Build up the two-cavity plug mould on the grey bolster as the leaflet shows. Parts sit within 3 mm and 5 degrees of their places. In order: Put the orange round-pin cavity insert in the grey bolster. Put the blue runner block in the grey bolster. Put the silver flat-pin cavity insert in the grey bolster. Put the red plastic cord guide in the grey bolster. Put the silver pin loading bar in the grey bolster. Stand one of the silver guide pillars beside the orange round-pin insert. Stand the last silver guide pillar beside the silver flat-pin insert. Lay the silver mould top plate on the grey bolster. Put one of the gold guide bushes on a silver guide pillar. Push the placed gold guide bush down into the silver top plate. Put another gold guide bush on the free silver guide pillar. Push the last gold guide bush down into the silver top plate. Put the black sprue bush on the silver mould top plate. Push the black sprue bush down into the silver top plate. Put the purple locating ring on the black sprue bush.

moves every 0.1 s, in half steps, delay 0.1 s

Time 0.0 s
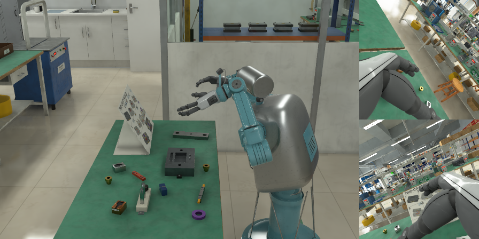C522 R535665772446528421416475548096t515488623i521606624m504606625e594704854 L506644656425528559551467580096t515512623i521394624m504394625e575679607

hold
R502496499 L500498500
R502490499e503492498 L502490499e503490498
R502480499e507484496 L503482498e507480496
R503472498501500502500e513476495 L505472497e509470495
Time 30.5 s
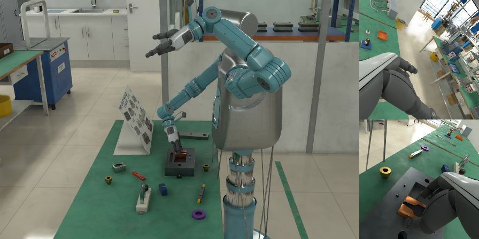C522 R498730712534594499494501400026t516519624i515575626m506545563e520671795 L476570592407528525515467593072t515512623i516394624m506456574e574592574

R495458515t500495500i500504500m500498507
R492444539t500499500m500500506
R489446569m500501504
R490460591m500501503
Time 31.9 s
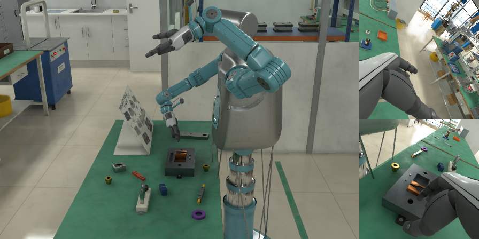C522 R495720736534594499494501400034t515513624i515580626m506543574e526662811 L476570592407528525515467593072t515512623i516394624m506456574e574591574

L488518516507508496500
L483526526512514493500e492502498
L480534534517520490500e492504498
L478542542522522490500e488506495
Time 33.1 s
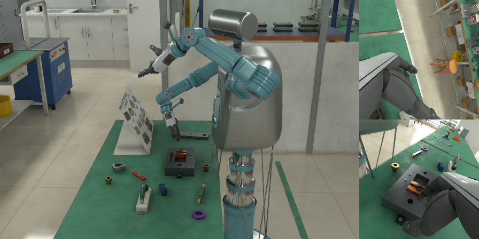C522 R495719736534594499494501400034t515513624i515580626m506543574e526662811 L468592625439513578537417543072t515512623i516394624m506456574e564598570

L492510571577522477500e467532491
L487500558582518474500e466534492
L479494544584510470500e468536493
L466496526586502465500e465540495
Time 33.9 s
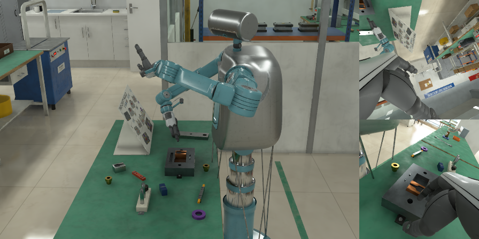C522 R495719736534594499494501400034t515513624i515580626m506543574e526661811 L457592642438447558500427432072t515512623i516394624m506456574e551612567

L424590460576472431500
L430618462570470425500
L442648466564470418500
L458676475558472412500
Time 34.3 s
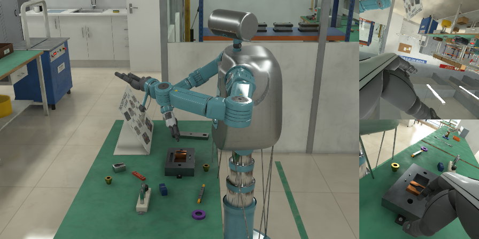C522 R495720736534594499494501400034t515513624i515580626m506543574e526662811 L440610632408465516492477403072t515512623i516394624m506456574e546622568

L478698478549470408500
L500716472535468404500e489542509
L529726470523470399500e493538508
L563726480517478396500e496540509
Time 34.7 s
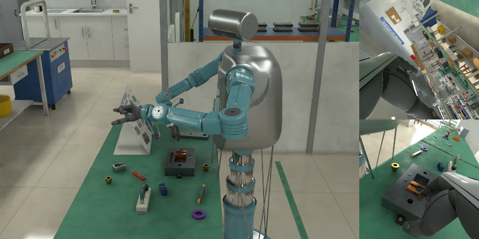C522 R495720736534594499494501400034t515513624i515580626m506543574e526662811 L434653626404528492512512401072t515512623i516394624m506456574e544633569

L596710498514486395500
L616680517516492399500
L609628530518496407500
L588574537521496419500
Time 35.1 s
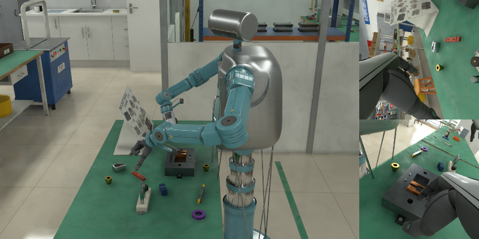C522 R495720736534594499494501400034t515513624i515580626m506543574e526662811 L454700625450586489531506405072t515512623i516394624m506456574e543641571

L565534541520496434500e478544522
L554512543517496442500e479544524
L549500541517500444500e476538523
L545490539515504450500e476532523
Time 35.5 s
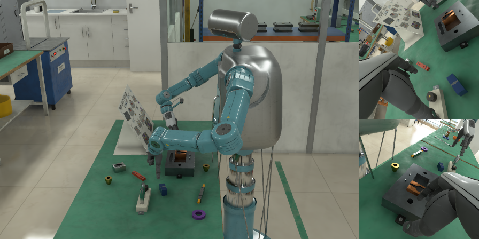C522 R495720736534594499494501400034t515513624i515580626m506543574e526662811 L472711633499600502535502406072t515512623i516394624m506456574e539649575

R500500500 L542486534514506455500e478526522
L537482529510506462500e481522520
L533482525511508466500
L528482521509508472500
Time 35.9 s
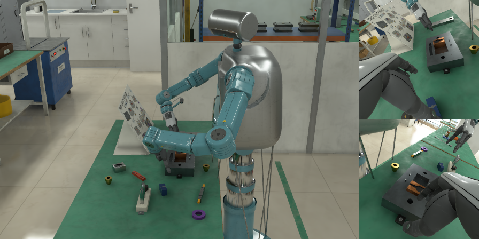C522 R495719736534594499494501400034t515513624i515580626m506543574e526661811 L482708641532594511532500405072t515512623i516394624m506456574e534655580

L523484517508508477500
L519486512504506484500
L514488508504504486500
L507492505502504492500
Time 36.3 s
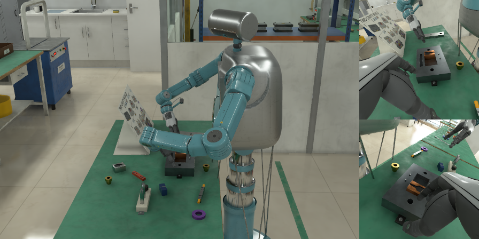C522 R495720736534594499494501400034t515513624i515580626m506543574e526662811 L488704645548587513527500404072t515512623i516394624m506456574e531657582

Le499510505
hold
hold
hold
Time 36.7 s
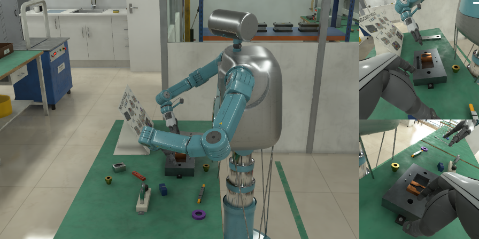C522 R495720736534594499494501400034t515513624i515580626m506543574e526662812 L489703646551585513525500403072t515512623i516394624m506456574e531659583

hold
L480506493t500496501i500503501
L460518486t500491502i500509502
L447542484t500489501i500511501
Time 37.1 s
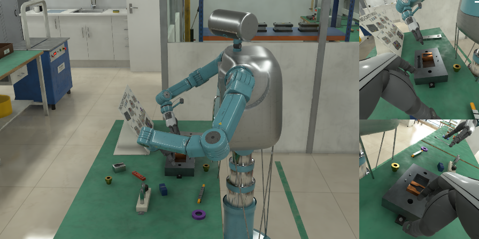C522 R495719736534594499494501400034t515513624i515580626m506543574e526662812 L486704644551585513525500403069t515510624i516396624m506456574e530659584

L443566482t500487500i500512500
L449580483500500500500t500495501i500504501
L457582485t500480500i500520500m500500498
L471574489t500497500i500503500m500500501
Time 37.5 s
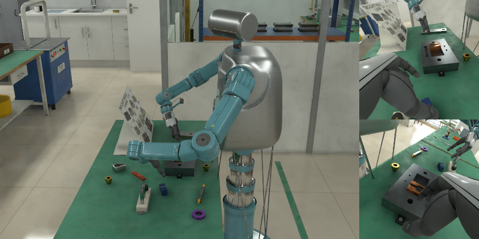C522 R495720736534594499494501400034t515513624i515580626m506543574e526662812 L475717641552584514525501403050t515498625i516409626m506456574e522664593

L485560495t500487499i500512499m500500499
L496536498t500507499i500492499m500500501
hold
hold
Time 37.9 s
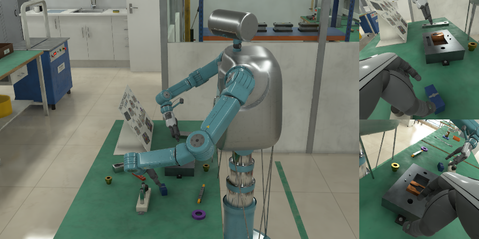C522 R495720736534594499494501400034t515513624i515580626m506543574e526662812 L473728640552585514525500403039t515490625i515416626m506456574e517668600

hold
hold
L508520502500498500500
L519540505
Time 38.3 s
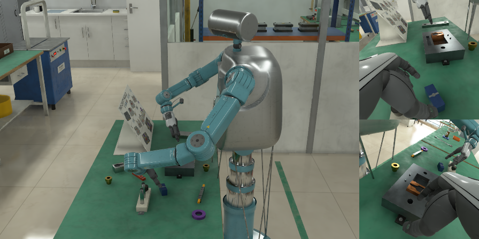C522 R495720736534594499494501400034t515513624i515580626m506543574e526662812 L473728640551585514525500403046t515495624i515411625m506456574e518668600

L526548508500498500500
L523540508
L515524503
hold
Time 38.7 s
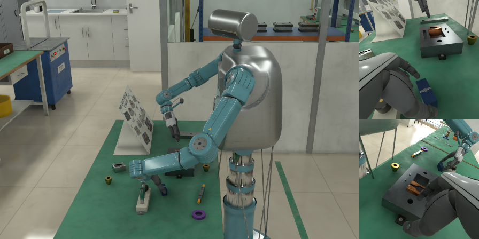C522 R495720736534594499494501400034t515513624i515580626m506543574e526662812 L477736641551585514527500404046t515495624i515411625m506456574e520671601

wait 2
Lt500494500i500506500
Lt500488500i500512500
Lt500488500i500513500
Lt500499500i500502500
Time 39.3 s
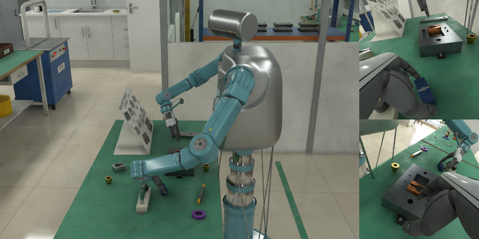C522 R495720736534594499494501400034t515513624i515580626m506543574e526662812 L478737641551585514526500404038t515490624i515417625m506456574e521671601

Lt500496500i500505500m500500499
Lt501489499i501512499m500500497
Lt501485498i501515498
Lm500500497
L500494500t501483498i502517498m500500497
L500482500m500500497
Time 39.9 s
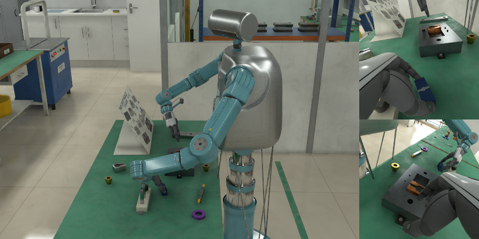C522 R495720736534594499494501400034t515513624i515580626m506543574e526662812 L478737641551585514526500404033t515486624i515421625m506456571e521671601

L501470511500490500500m500500497
L508460530500476500500
L516456548500466500500i501517497m500500497e550490455
L522460559500462500500
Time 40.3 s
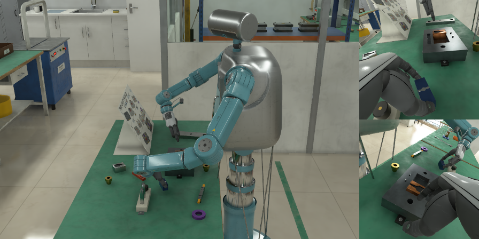C522 R495720736534594499494501400034t515513624i515580626m506543574e526662812 L479731645549585519537500407033t514486625i516421626m506456567e525671597

L524468562500462500500m500500497
L522474563500462500500
L523476565502462499500
L524476567503460501500m500499498
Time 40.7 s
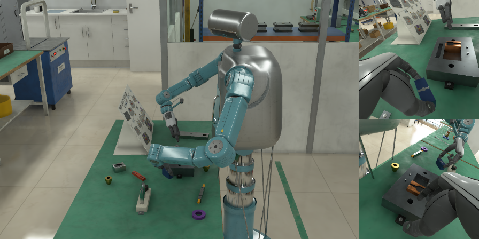C522 R495720736534594499494501400034t515513624i515580626m506543574e526662811 L483725659542585531561499421033t514486625i515421626m506456564e535669589

L524478567500460500500
L524478567500462500500
L524480567502462499500
L525482568503462501500
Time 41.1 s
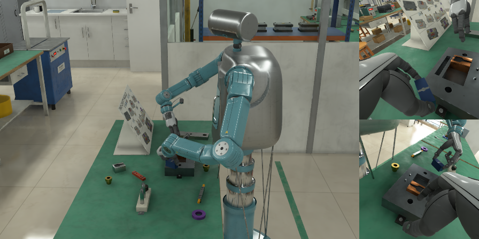C522 R495720736534594499494501400034t515513624i515580626m506543574e526662811 L488721673532585541580499440034t514487625i515421626m506455562e542670587

L525484568503462501500
L524484569500460500500
L524488569500460500500
L523490568500460500500
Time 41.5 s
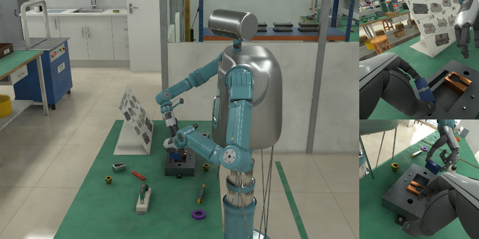C522 R495720736534594499494501400034t515513624i515580626m506543574e526662811 L493718688519585549594500465034t514487625i515421626m506455562e551680596

L523498565500462500500t503483497
L522506563498462501500
L518514547498472501500
L508518523500486500500
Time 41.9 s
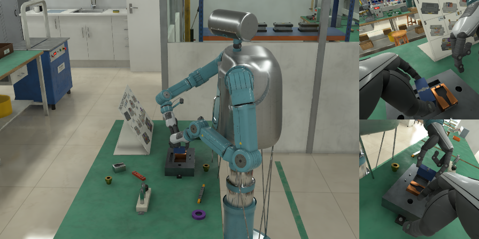C522 R495720736534594499494501400034t515513624i515580626m506543574e526662811 L497718702505585553600499491034t515487624i515421626m506455562e565692617

L501518502
hold
hold
hold
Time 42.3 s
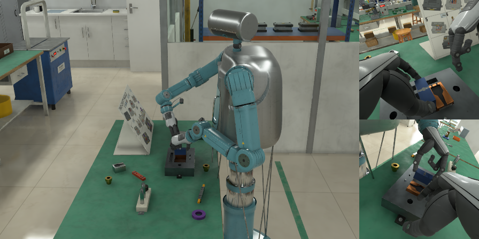C522 R495720736534594499494501400034t515513624i515580626m506543574e526662811 L498721703503585553600499495034t516487624i515421625m506455562e570693622

L500504500499500503500
L502512499
L503518501
L500518500
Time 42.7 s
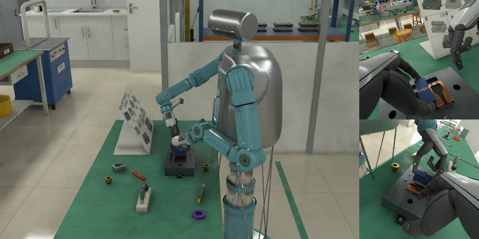C522 R495720736534594499494501400034t515513624i515580626m506543574e526662811 L498723703502585553600501495034t516487624i515421625m506455562e570692622

L500518500
L500518500
L501516502
L500514504
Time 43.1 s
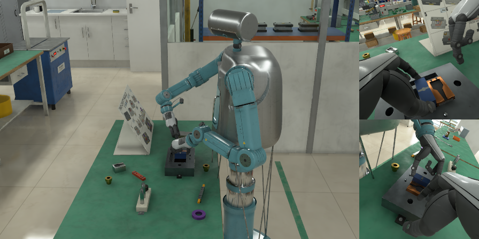C522 R495720736534594499494501400034t515513624i515580626m506543574e526662811 L498726703502585553600501495034t516487624i515421625m506455562e571692622

L500512504
L500510504
hold
L501504502
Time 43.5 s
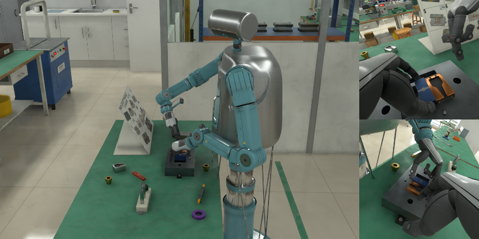C522 R495720736534594499494501400034t515513624i515580626m506543574e526662811 L498729704502585552600501495034t515487624i515421625m506455562e571692623

hold
hold
hold
hold
hold
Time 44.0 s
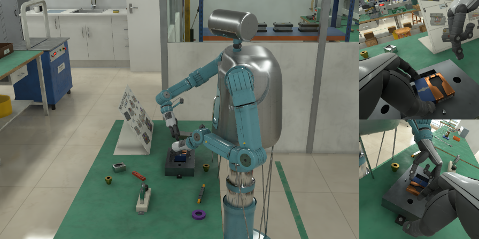C522 R495720736534594499494501400034t515513624i515580626m506543574e526662811 L498730704502585552600501495034t515487624i515421625m506455562e571693623

L500502500t501488499i501511499
Lt500497500i500503500
Lt500501500i500499500
Lt500501500i500499500
L500500500t500502500i500499500
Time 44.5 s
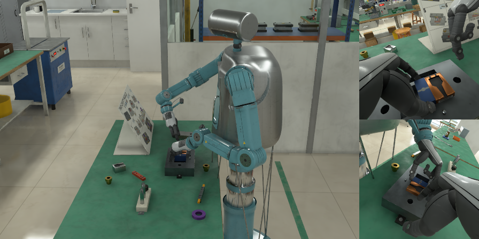C522 R495720736534594499494501400034t515513624i515580626m506543574e526662811 L498730704502585553600500495035t515487624i515420626m506455562e571692623

L500494500t500503500i500498500
L501480497t500506500i501494500m500501502
L495470491t500507500i500492500m500501506
L466468480503492501500t500505500i500494500m500500507
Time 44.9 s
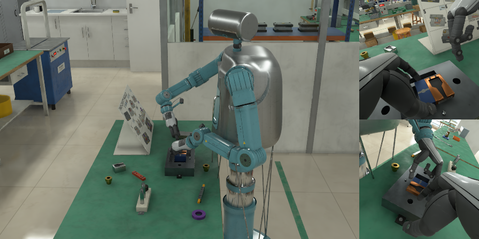C522 R495720736534594499494501400034t515513624i515580626m506543574e526662811 L498728704502585553600501495040t515491624i515417626m506455563e571692623

L433470471507484501500t500502500i500498500m500500506
L410480468512478500500m500500506
L401490467512478500500
L396498467511478503500m500500503
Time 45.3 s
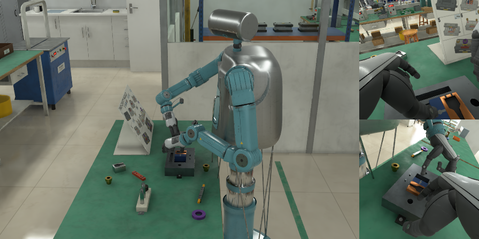C522 R495720736534594499494501400034t515513624i515580626m506543574e526662811 L486722699497583556600501504047t515496624i515411626m506456571e566693623

L396502467511476503500e448504514
L397506469511476503500
L397506469511476503500
L396510472511476503500
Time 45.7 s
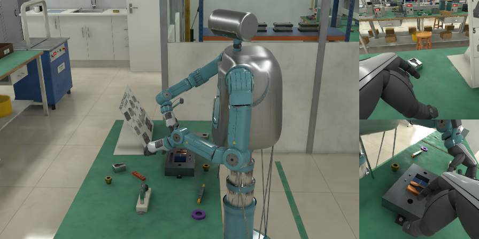C522 R495720736534594499494501400034t515513624i515580626m506543574e526662811 L464722692486578562598501521047t515496624i515411626m506456574e555694626

L397512473511476503500e435494516
L399516477511476503500e427486505
L401520476509478504500e429484508
L416524486507480505500e438484517
